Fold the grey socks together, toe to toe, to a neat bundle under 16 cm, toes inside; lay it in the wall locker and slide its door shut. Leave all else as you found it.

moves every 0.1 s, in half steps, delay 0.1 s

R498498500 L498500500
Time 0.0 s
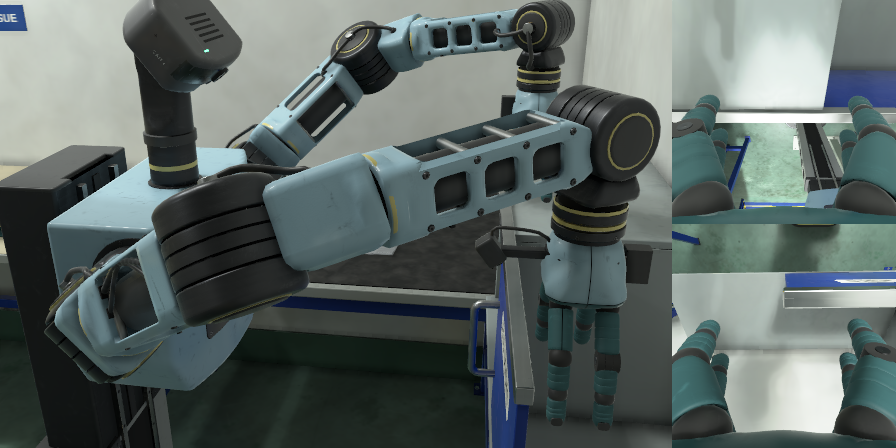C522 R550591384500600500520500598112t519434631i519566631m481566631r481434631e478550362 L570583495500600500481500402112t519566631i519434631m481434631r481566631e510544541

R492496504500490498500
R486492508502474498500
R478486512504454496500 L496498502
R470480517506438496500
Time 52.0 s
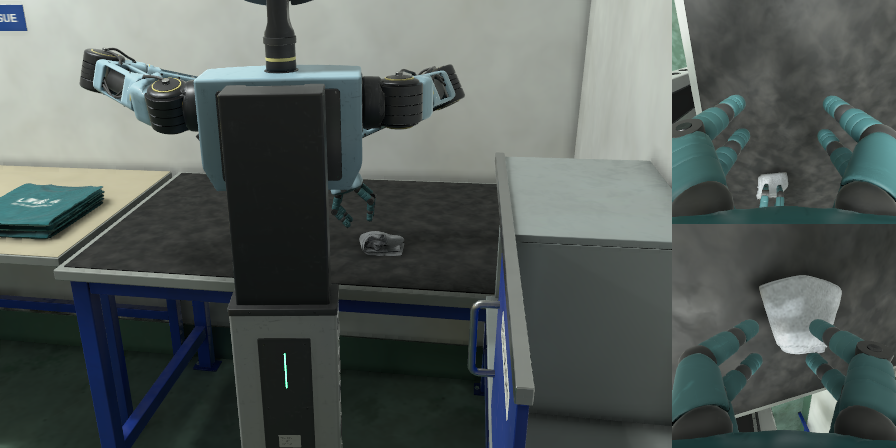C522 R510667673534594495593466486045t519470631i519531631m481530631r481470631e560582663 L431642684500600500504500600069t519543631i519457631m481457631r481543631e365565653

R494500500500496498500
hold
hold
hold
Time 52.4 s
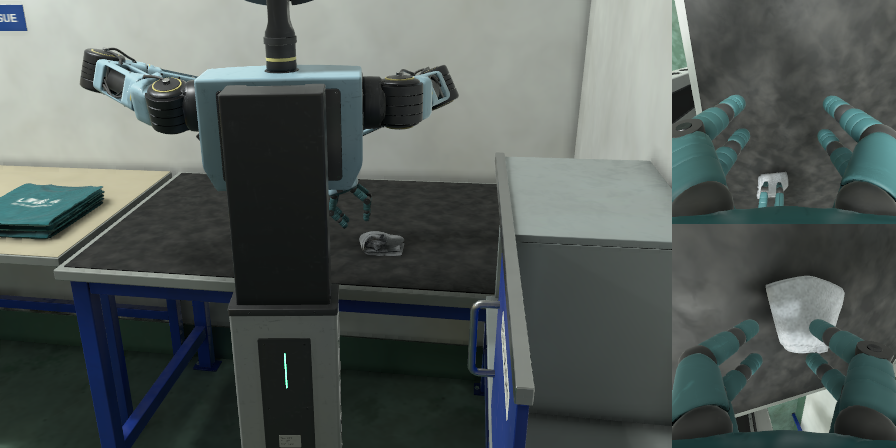C522 R509667673535594495593465488045t519470631i519531631m481530631r481470631e558582664 L431642684500600500504500600069t519543631i519457631m481457631r481543631e365565653

hold
hold
R502500498
R504500498
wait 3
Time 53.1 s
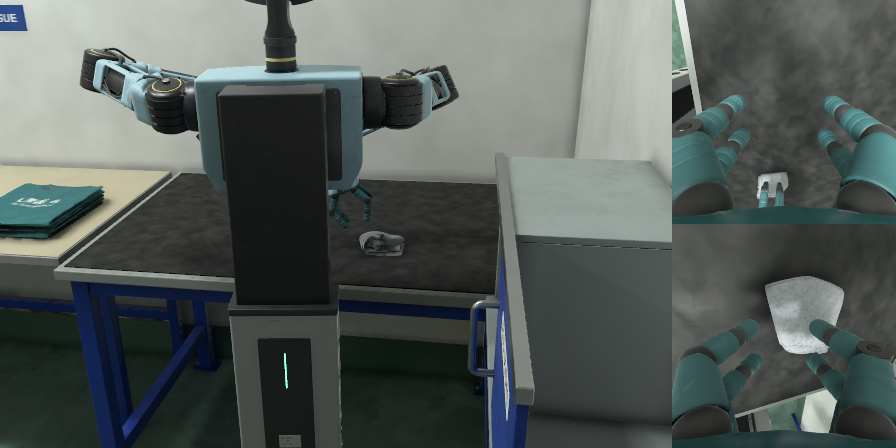C522 R510667673535594495593465488045t519470631i519531631m481530631r481470631e558582664 L431642684500600500504500600069t519543631i519457631m481457631r481543631e365565653

hold
R506510498500494502500
R514522498500486502500
R522536498500478502500
R528546497502472500500
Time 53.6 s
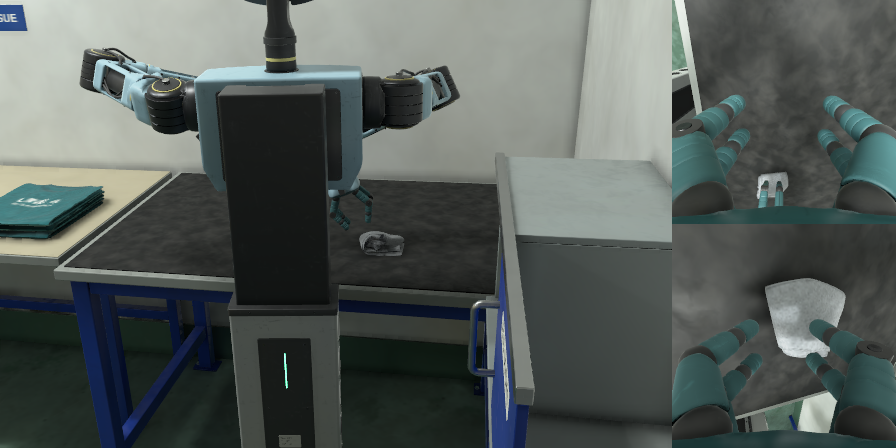C522 R511669673534594497594466492045t519470631i519531631m481530631r481470631e559583664 L431642684500600500504500600069t519543631i519457631m481457631r481543631e365565653

R526550497502474500500
R524552498502478500500
R516548498500486502500
R512542498
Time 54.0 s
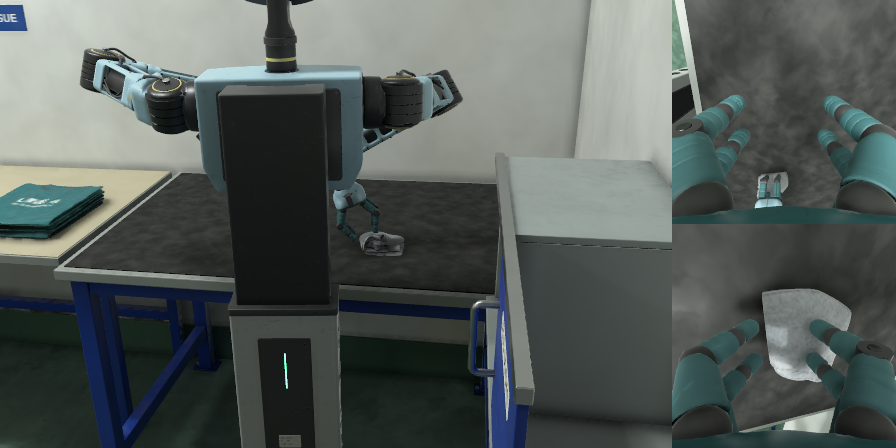C522 R515677673534594502594466504045t519470631i519531631m481530631r481470631e560585663 L431642684500600500504500600069t519543631i519457631m481457631r481543631e365565653

R508534498
R506524498
R502514498
hold
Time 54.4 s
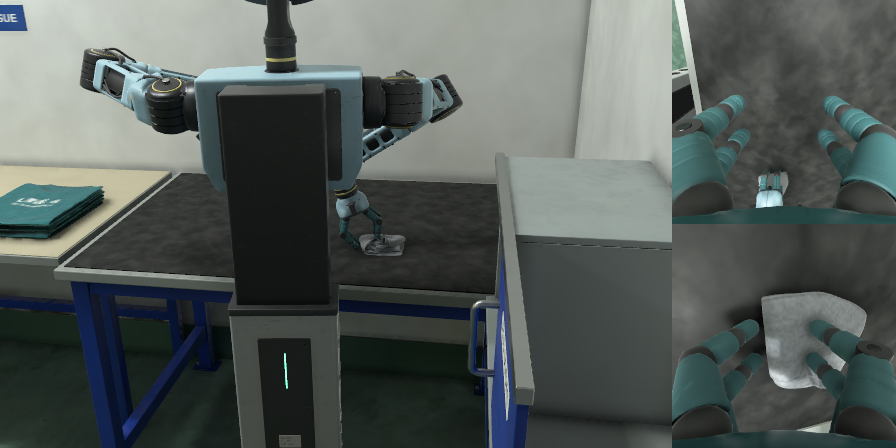C522 R516683673534594502594466506045t519470631i519531631m481530631r481470631e560588662 L431642684500600500504500600069t519543631i519457631m481457631r481543631e365565653

hold
hold
Rt500505500i500495500m500495500r500505500
R502500498
R504500498t500505500m500495500
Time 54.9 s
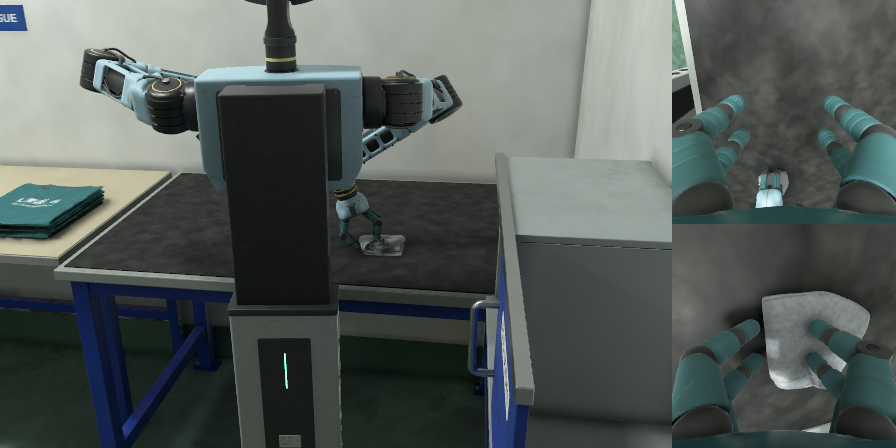C522 R516683673534594502594466506041t519472631i519529631m481529631r481471631e560588662 L431642684500600500504500600069t519543631i519457631m481457631r481543631e365565653

R506500498t500505500i500495500m500494500r500504500
Rt500505500i500495500r500504500
R506500500t500505500m500494500r500504500
Rt500505500i500495500m500494500r500504500
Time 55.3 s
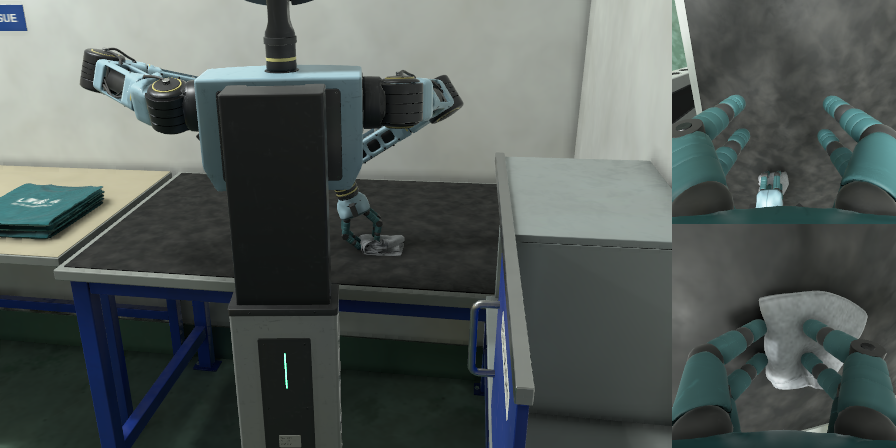C522 R516683673534594502594466506030t519478631i519524631m481525631r481476631e560588662 L431642684500600500504500600069t519543631i519457631m481457631r481543631e365565653

R504500500t500505500i500495500r500504500
R504500498t500505500i500495500m500494499r500504500
R504500498t500505500i500495500m500493499r500504500
R504500498t500505500i500495500r500505500
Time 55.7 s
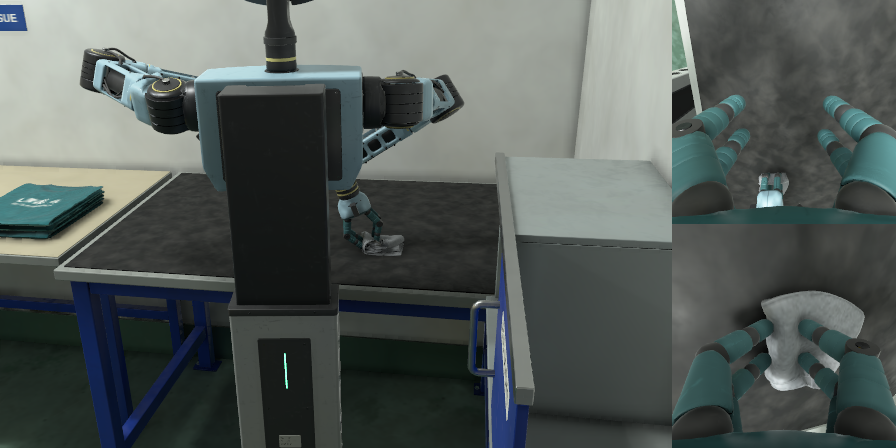C522 R517683673534594502594466506020t519484631i519520631m481522632r481480631e561588662 L431642684500600500504500600069t519543631i519457631m481457631r481543631e365565653

R504500498t500505500i500495500r500505500
R504500498t500505500i500494500m500494500r500505500
R504502498t500505500i500494500r500505500
R504502498t500506500i500493500m500494500r500506500
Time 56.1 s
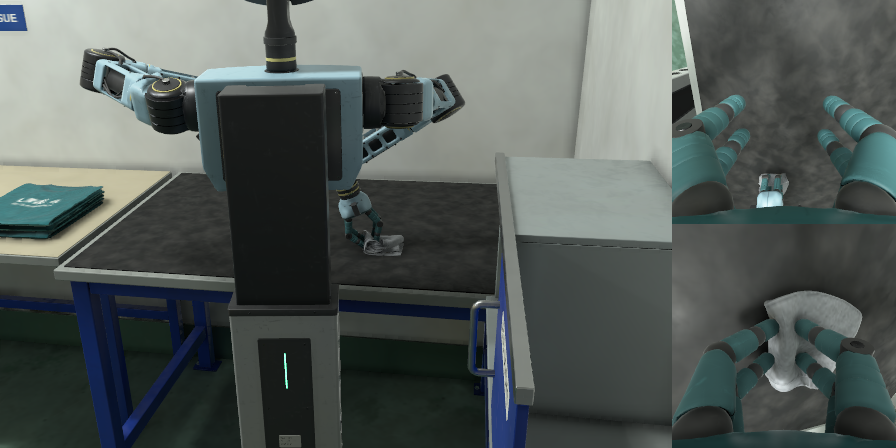C522 R517683674534594502594466506012t519489631i519517632m481519632r481483631e561588662 L431642684500600500504500600069t519543631i519457631m481457631r481543631e365565653

Rt500506499i500493499m500493499r500506499
Rt500507499i500491499m500497499r500507499
Rt500504499i500496498r500507499
Rt500502499r500507499
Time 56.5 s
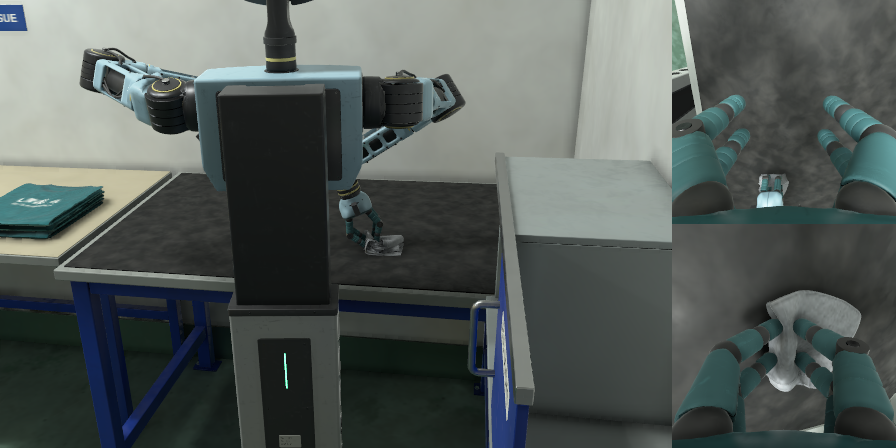C522 R518683674534594502594466506008t519492632i519516633m481519632r481486632e562588662 L431642684500600500504500600069t519543631i519457631m481457631r481543631e365565653

Rr500507499
Rr500507499
Ri500496499r500507499
R506494498500500506500t500505498i500491497m500491497r500507497 L486498496
R510480498500500516500t500510496i500485495m500485495r500513494 L462498493
R514462498499500528500t500513494i500479491m500479492r500518491 L432498487
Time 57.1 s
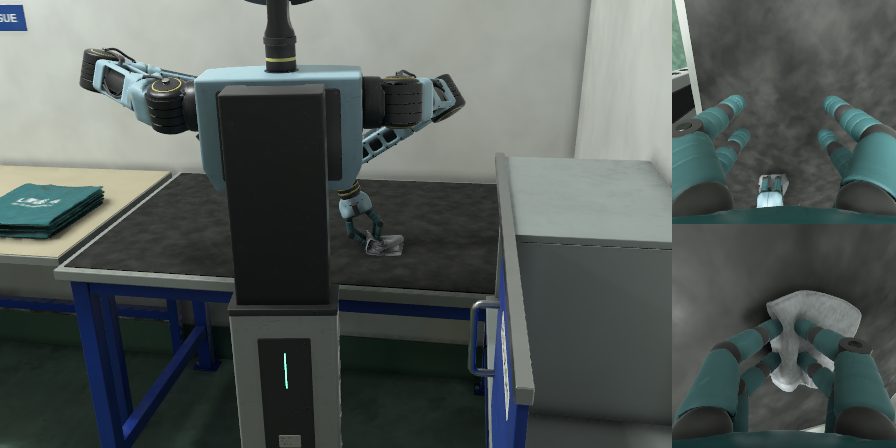C522 R518682674533594502594467506009t519492632i519517632m481520632r481490632e562588661 L431642684500600500504500600069t519543631i519457631m481457631r481543631e364565653

R518444498497498542500 L408498482
R522420498497498546500 L390498478500498502500
R522396498497500544500 L377498477
R520378500499500534500 L375500477
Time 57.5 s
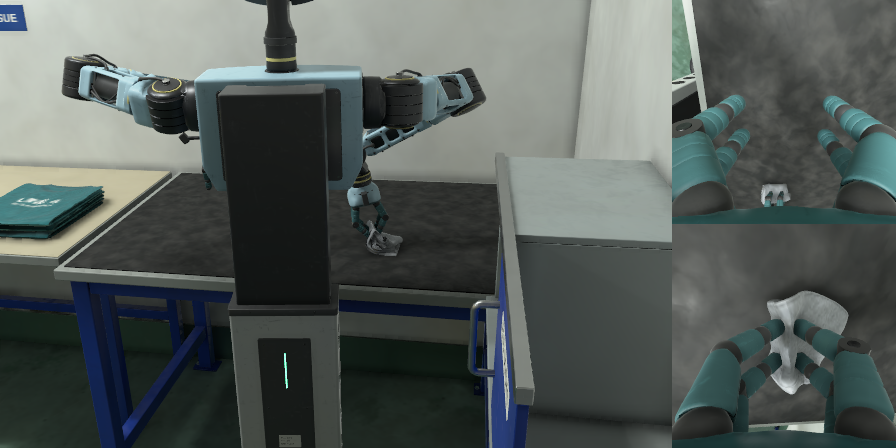C522 R520675673515599501599485507005t519493631i519515632m481516631r481491631e575582654 L418641682501600500504500600069t519543631i519457631m481457631r481543631e355568642

R514368502 L383500476
R494378506500512512500 L400500480
R464398511502532506500 L418500484
R434428515502552506500e469468537 L442500489
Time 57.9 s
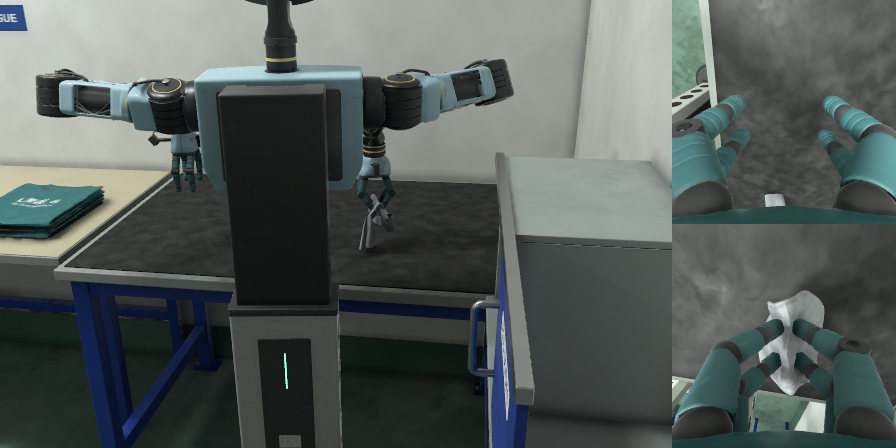C522 R522656674500600501600499506005t519493631i519514631m481516631r481491631e586575642 L400641679501600500503500600069t519543631i519457631m481457631r481543631e347574624

R412452520504566506500
R400468522504574506500 L484500496
R394474522506576508500
R394478522506576508500
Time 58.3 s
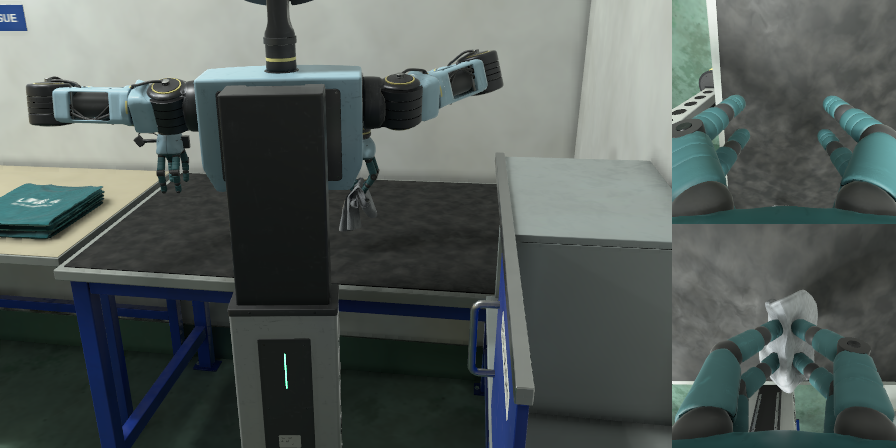C522 R510646677498600503597502475005t518493631i519514631m481516631r481491631e580571649 L392642678500600500503500600069t519543631i519457631m481457631r481543631e346576618

R392480522506576508500
R392480522508576508500
R390480522508578508500e407490552
R392480522508578508500
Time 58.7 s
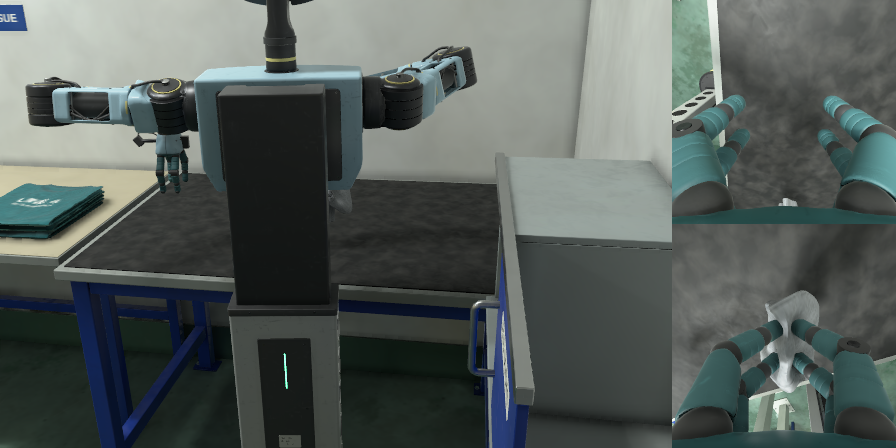C522 R493643681497600507578507438004t518494631i519514631m481516631r481491631e567570659 L392641678500600500503500600069t519543631i519457631m481457631r481543631e346576618

R392478522508578508500
R392478522508576508500 L502498498
R394478522508576508500
R400480520508570510500
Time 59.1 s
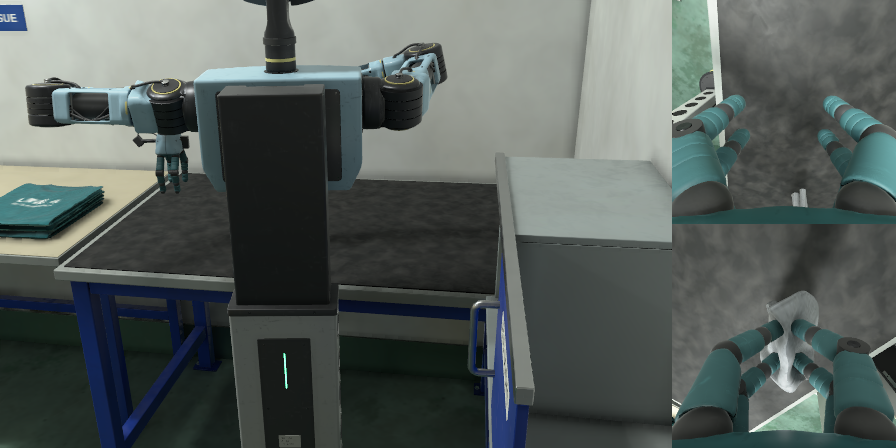C522 R476640686499599512546512412004t518494631i519514631m481515631r481491631e551569667 L392642678500600500503500600069t519543631i519457631m481457631r481543631e345576618

R410482518506564508500
R424486516506556508500
R438488511506546506500
R458492507504532504500
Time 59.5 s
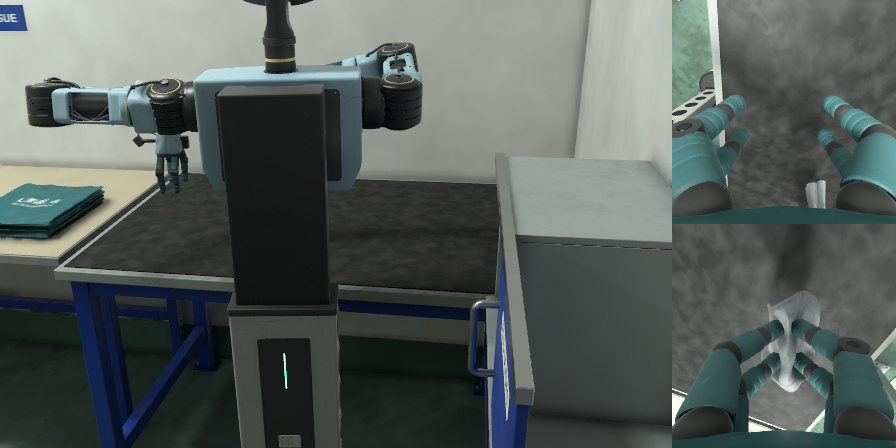C522 R461637689500599516511516402004t518494631i519514631m481515631r481491631e535569669 L392642678500600500503500600069t519543631i519457631m481457631r481543631e346576618

hold
R492496500502508502500
hold
hold
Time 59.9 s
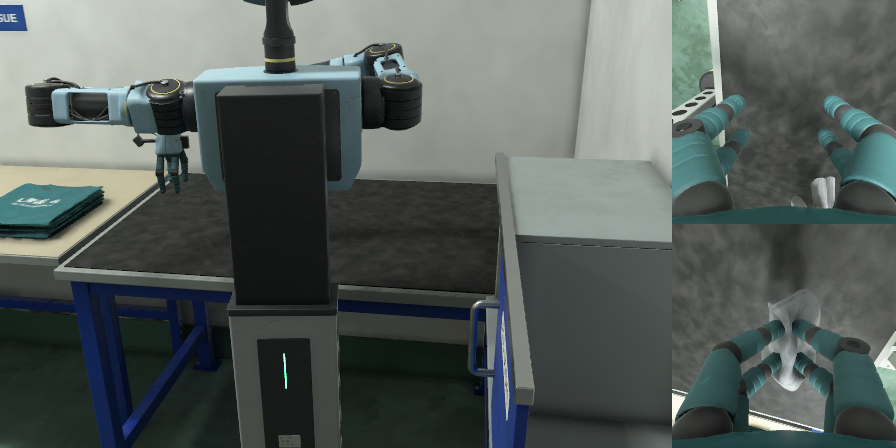C522 R455636690501599517497517402004t518494631i519514631m481515631r481492631e529569669 L392642678500600500503500600069t519543631i519457631m481457631r481543631e346576618

hold
hold
hold
B500500499
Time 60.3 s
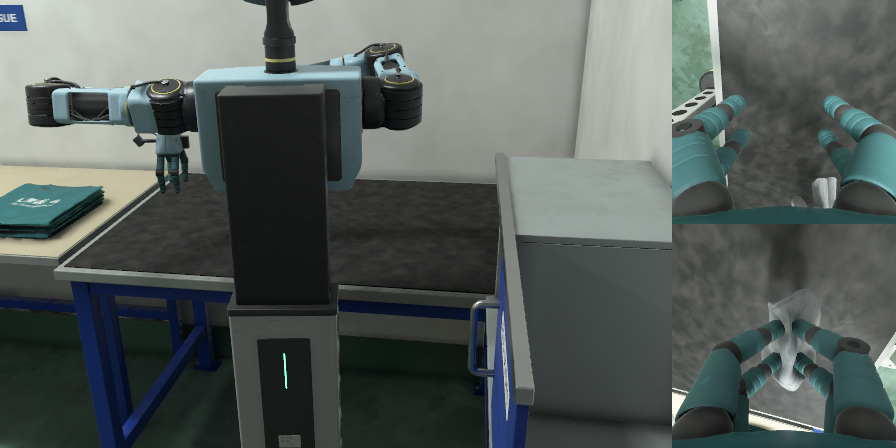C522 R455636690501598518497518402004t518494631i519514631m481515631r481492631e529569669 L392642678500600500503500600069t519543631i519457631m481457631r481543631e345576618

B499501494
B498501488
B497502481
B496502475
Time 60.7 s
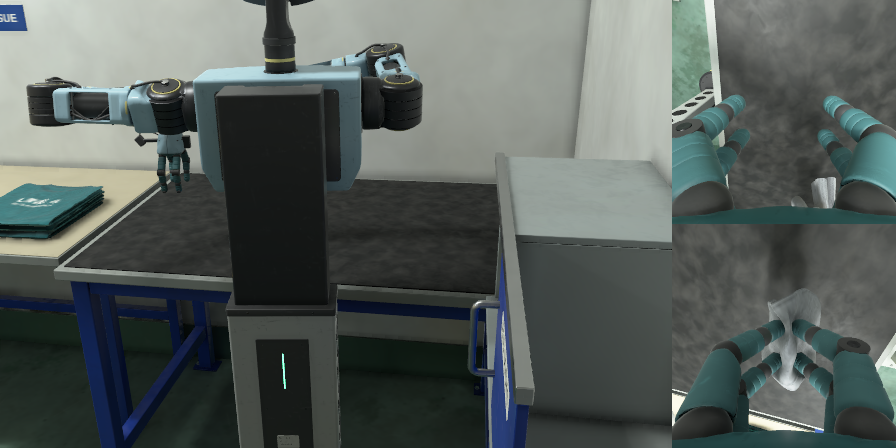C522 R457636690501598518495518402004t518494631i519514631m481515631r481492631e532569667 L394642679500600500505500600069t519543631i519457631m481457631r481543631e346576622

B495503469
B494504464
B493505458
B492505452
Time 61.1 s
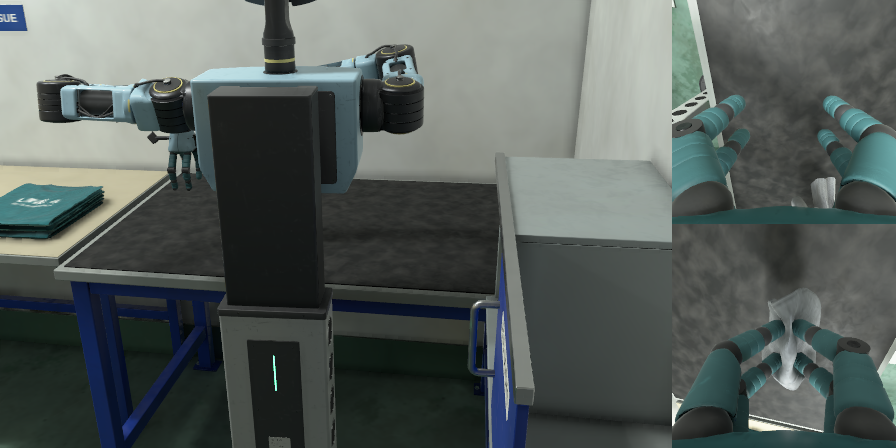C522 R465636689503598517486518403004t518494631i519514631m481515631r481492631e536569660 L401641684500600500514500599069t519543631i519457631m481457631r481543631e348576629

B491505446
B491506441
B490506437
B489507433
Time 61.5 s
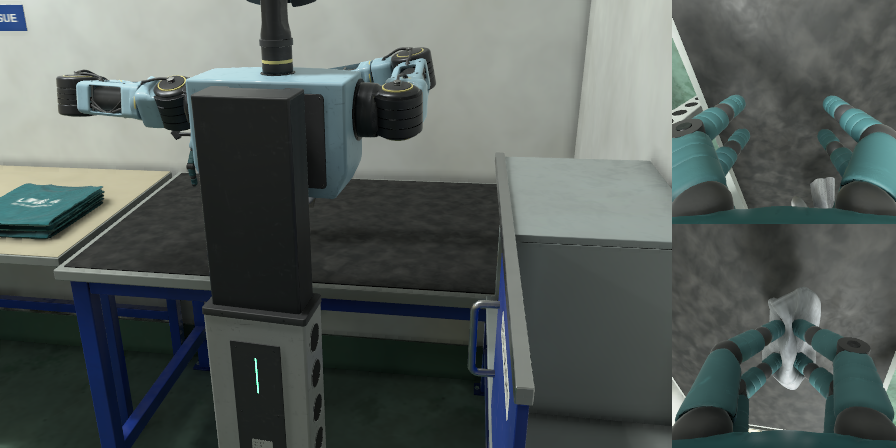C522 R478636685506598517471518406004t518494631i519514631m481515631r481492631e545569646 L414641690500600500529500596069t519543631i519457631m481457631r481543631e354576644

B488508429
B488508425
B488508422
B488508420
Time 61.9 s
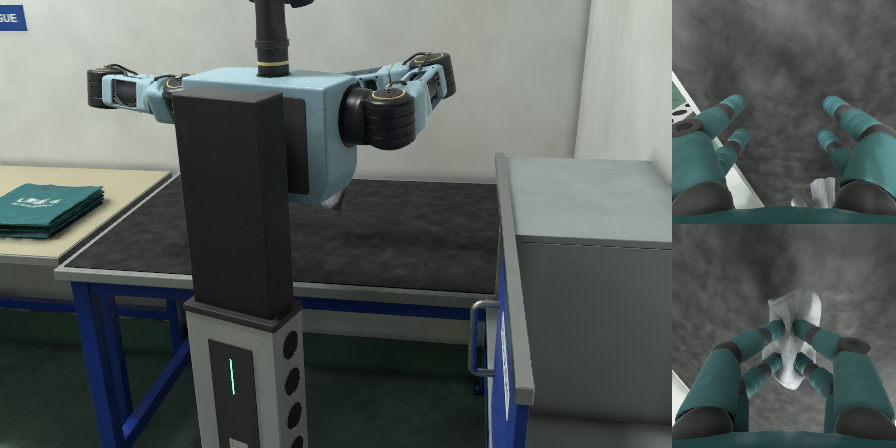C522 R496636677509598515452518414004t518494631i519514631m481515631r481492631e552569624 L434642695500600500549500587069t519543631i519457631m481457631r481543631e365576663

B487509418
B487509416
B486509415
B486509414
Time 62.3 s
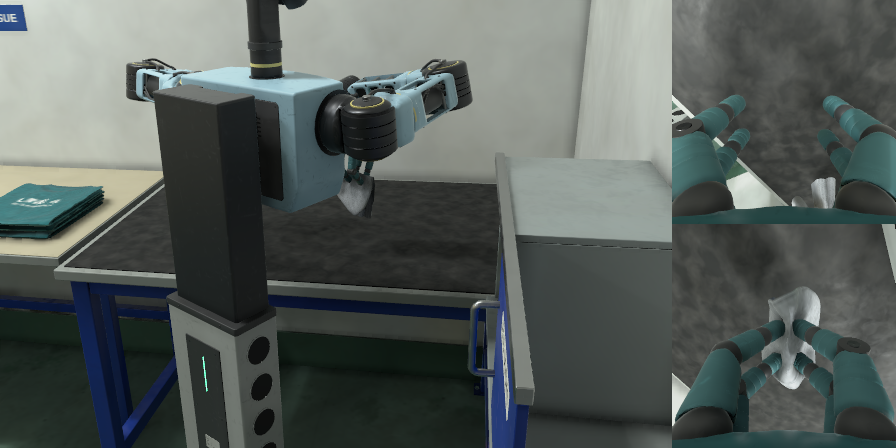C522 R513636663512598513433518428004t518494631i519514631m481515631r481492631e555569598 L458642696500600500568500573069t519543631i519457631m481457631r481543631e383576682

B486509414
B487509414
B487509415
B487510416
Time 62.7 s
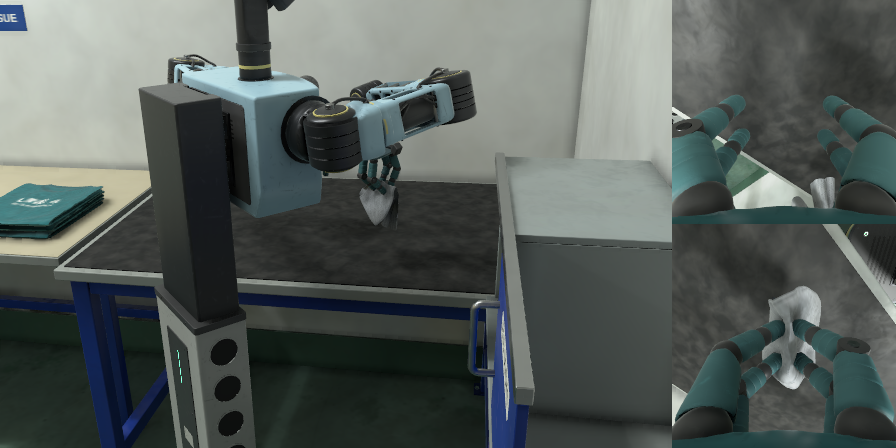C522 R527636644515598509416518448004t518494631i519514631m481515631r481492631e551569571 L482641690500600500585500553069t519543631i519457631m481457631r481543631e406576695

B487509418
B487508420
R498498498 B487508423
B488508425
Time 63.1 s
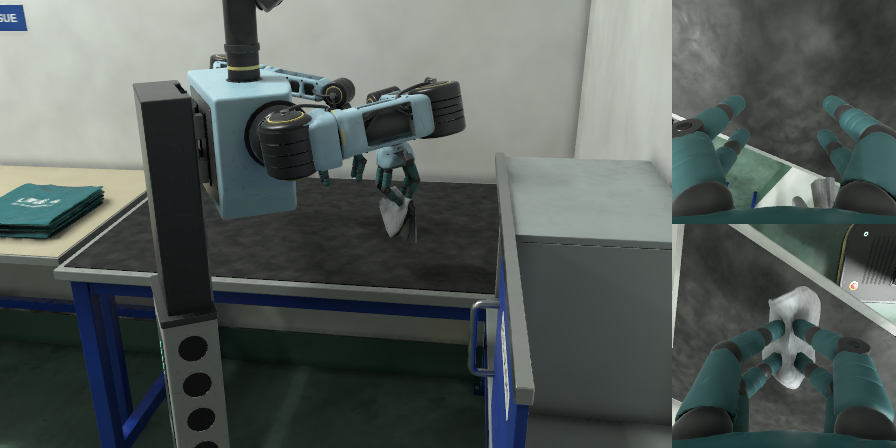C522 R535636624517598505406518470004t518494631i519514631m481515631r481492631e541569547 L503642679500600500595500530069t519543631i519457631m481457631r481543631e431576703

B489508429
B489507433
B490506437
B491506442
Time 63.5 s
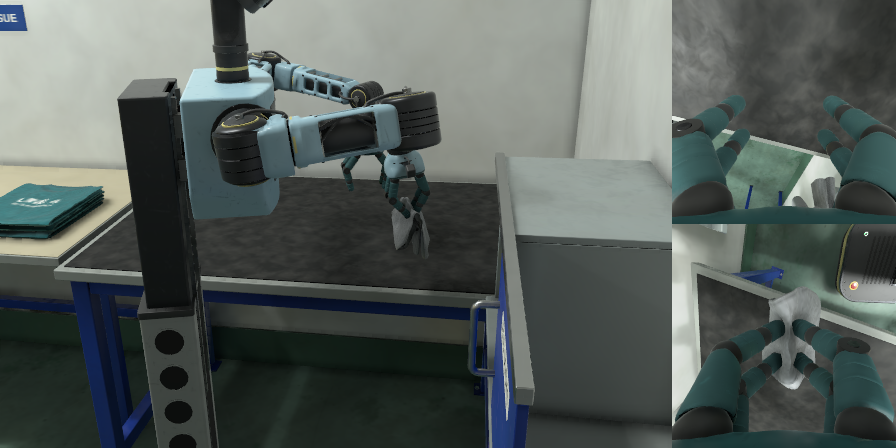C522 R539636605518598501402518491004t518494631i519514631m481515631r481492631e527569528 L518642666500600500600500509069t519543631i519457631m481457631r481543631e453576704

B492506447
B492505452
B493504458
B494504464
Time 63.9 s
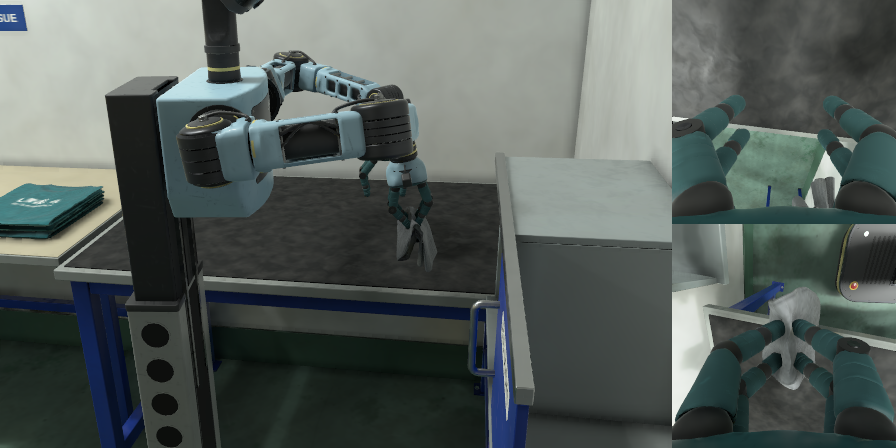C522 R538636590518598498402518507004t518494631i519514631m481515631r481492631e514569516 L528642653500600500600500493069t519543631i519457631m481457631r481543631e470576702

B495503469
B496502475
B497502482
B498501489
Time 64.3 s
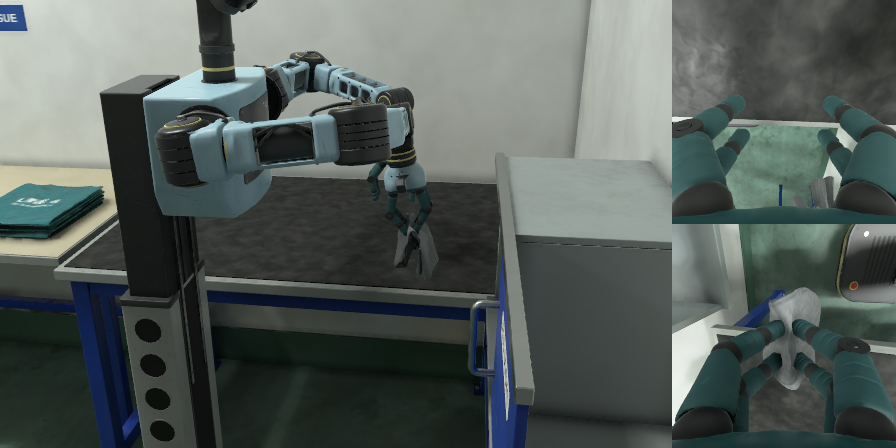C522 R537636581517598497403518516003t518494631i519514631m481515631r481492631e506569510 L533642645500600500599500484069t519543631i519457631m481457631r481543631e480576699

B499500495
hold
hold
hold
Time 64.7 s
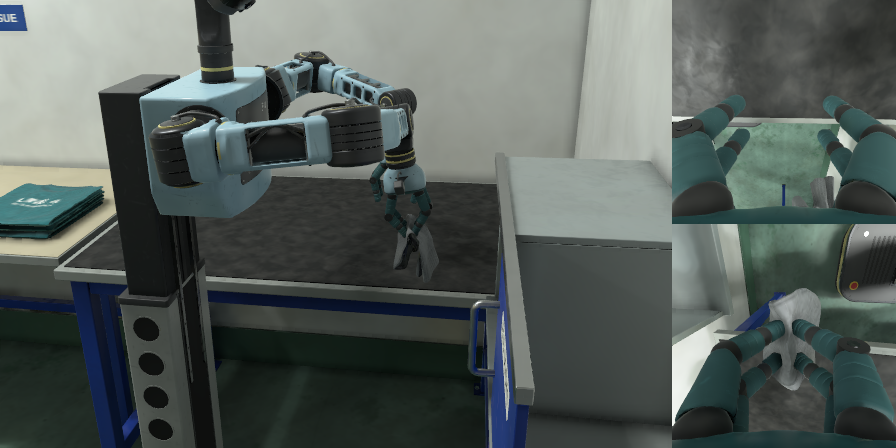C522 R536636579517598496403518518003t518494631i519514631m481515631r481492631e504569509 L534642643500600500598500482069t519543631i519457631m481457631r481543631e482576699

R499498474498502492500
R501498450498504486500
R504498422496506478500
R508498402493506472500
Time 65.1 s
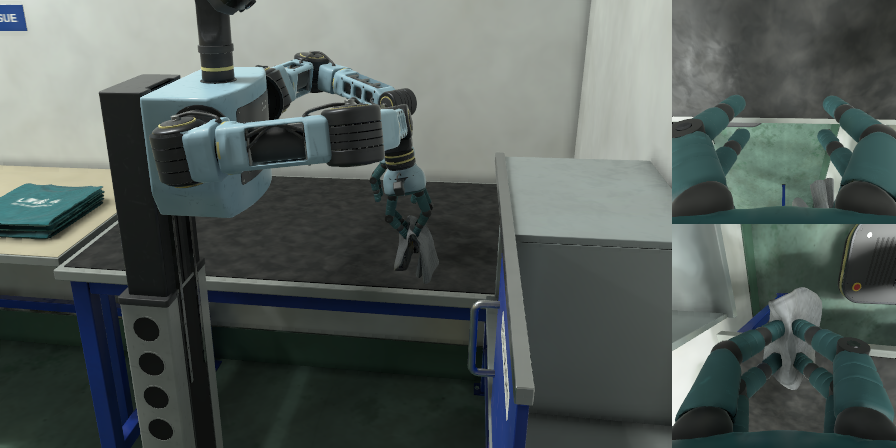C522 R537636577520598496404521519003t518494631i519514631m481515631r481492631e503568507 L534642644500600500598500482069t519543631i519457631m481457631r481543631e482576699

R510500384491506466500
R511500372491508464500
R511500364489508462500
R513500360489510460500
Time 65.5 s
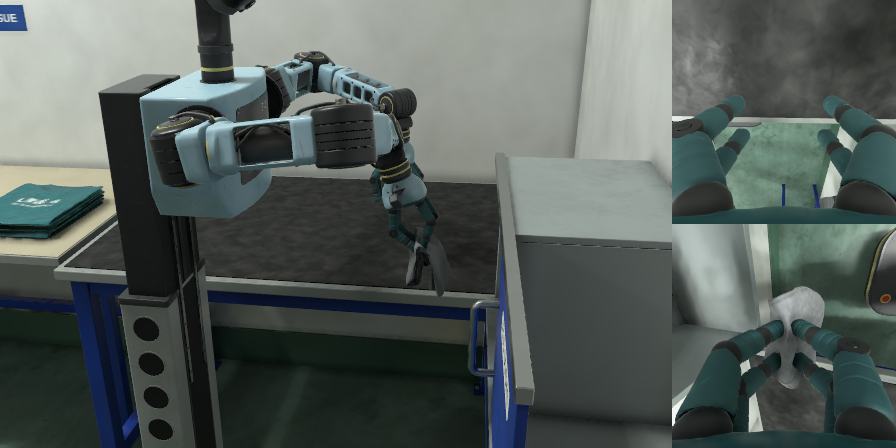C522 R539636560536593491410537521003t518494631i519514631m481515631r481492631e499565493 L534642643500600500598500482069t519543631i519457631m481457631r481543631e482576699

R523502361489510456500e448492415
R539506371489510452500
R570514399487508448500
R597522430485504446500
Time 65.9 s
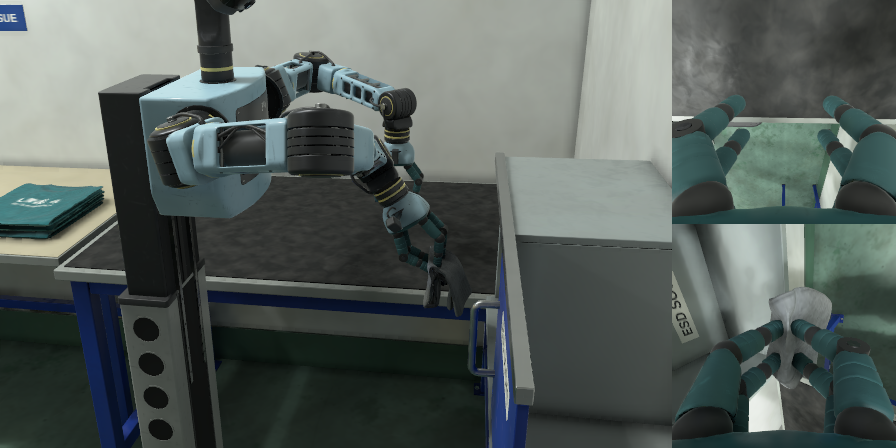C522 R543636538556581484422558522003t518494631i519514631m481515631r481492631e491564479 L534641643500600500598500482069t519543631i519457631m481457631r481543631e482576699

R619528460483502446500e527540527
R632528479483500450500e539544549
R636528487487500460500e539546553
R638524485491500472500e535544553
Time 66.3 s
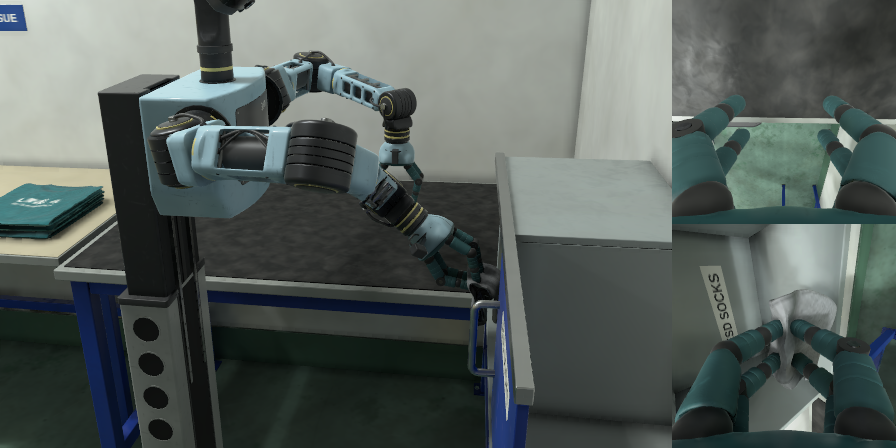C522 R561640529575562477441579518003t518494631i519513631m481515631r481492631e493569480 L534641643500600500598500482069t519543631i519457631m481457631r481543631e482576699

R638522479496500482500e531540553
R638520475498500488500e529538555
R638522475498500492500e525544561
R630528475498498492500e525554567
